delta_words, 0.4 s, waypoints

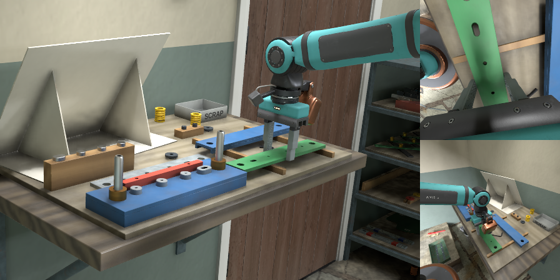R 192 452 1427, 0 100 0, -73 0 69, 56. Base. Camera 493, 2 29 96, 100 -7 0

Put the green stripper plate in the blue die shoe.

R left 7 up 76 near 15 ccw 8 close 10 B500500500
